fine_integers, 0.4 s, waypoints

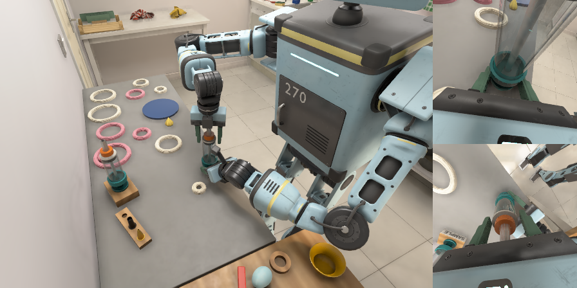R 354 -153 146, 1 1 -100, -82 57 0, 60. L 354 -149 16, 5 -84 -54, -100 -6 0, 54. Base. Camera 667 440 699, -38 -66 -65, -86 50 0
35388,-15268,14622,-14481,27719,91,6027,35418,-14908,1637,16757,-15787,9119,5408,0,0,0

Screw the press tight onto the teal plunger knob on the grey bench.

35407,-15232,14626,-15855,26961,104,6027,35411,-14908,1646,16756,-15787,9121,4854,2,-1,0
